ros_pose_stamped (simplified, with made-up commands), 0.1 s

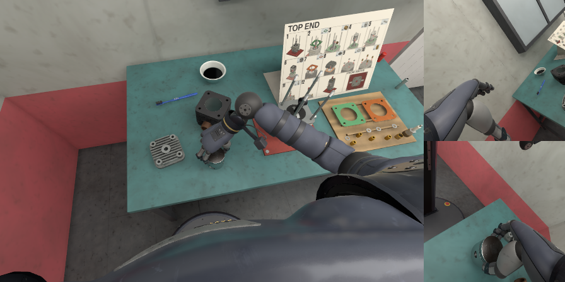R 363 -100 59, 0 -1 -100, -18 98 -1, 55, tips 16 10 125, 24 80 125, 6 80 125, -10 43 56, -22 42 51. L 419 381 437, 37 -21 -91, -79 45 -42, 96, tips 15 12 123, 21 -106 124, 4 -106 125, -13 -107 122, -28 -104 102. Base. Head -16 63. Camera 111 -17 686, 43 -12 -89, -27 -96 0
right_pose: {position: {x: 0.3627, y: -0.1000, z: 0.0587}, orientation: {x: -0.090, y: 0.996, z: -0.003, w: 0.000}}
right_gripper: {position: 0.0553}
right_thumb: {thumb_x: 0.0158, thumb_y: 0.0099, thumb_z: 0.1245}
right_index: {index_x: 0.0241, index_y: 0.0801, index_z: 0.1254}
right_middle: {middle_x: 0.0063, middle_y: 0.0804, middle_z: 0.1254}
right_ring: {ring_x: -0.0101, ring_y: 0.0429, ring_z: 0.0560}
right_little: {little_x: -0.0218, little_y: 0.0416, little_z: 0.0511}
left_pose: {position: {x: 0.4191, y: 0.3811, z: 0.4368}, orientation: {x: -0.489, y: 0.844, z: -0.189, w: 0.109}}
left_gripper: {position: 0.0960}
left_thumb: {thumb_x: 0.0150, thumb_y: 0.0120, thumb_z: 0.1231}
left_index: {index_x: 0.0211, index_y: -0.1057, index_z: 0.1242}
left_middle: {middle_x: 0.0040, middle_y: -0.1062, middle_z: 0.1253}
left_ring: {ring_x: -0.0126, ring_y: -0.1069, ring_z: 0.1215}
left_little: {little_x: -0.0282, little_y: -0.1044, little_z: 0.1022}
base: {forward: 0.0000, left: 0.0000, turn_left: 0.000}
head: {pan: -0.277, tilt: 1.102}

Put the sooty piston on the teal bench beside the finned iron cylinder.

right_pose: {position: {x: 0.3628, y: -0.0999, z: 0.0571}, orientation: {x: -0.090, y: 0.996, z: -0.003, w: 0.001}}
right_gripper: {position: 0.0403}
right_thumb: {thumb_x: 0.0179, thumb_y: 0.0404, thumb_z: 0.1194}
right_index: {index_x: 0.0225, index_y: 0.0651, index_z: 0.1233}
right_middle: {middle_x: 0.0060, middle_y: 0.0655, middle_z: 0.1221}
right_ring: {ring_x: -0.0102, ring_y: 0.0432, ring_z: 0.0558}
right_little: {little_x: -0.0211, little_y: 0.0407, little_z: 0.0518}
left_pose: {position: {x: 0.4189, y: 0.3809, z: 0.4370}, orientation: {x: -0.489, y: 0.844, z: -0.189, w: 0.109}}
base: {forward: -0.0001, left: 0.0000, turn_left: 0.000}
head: {pan: -0.278, tilt: 1.102}
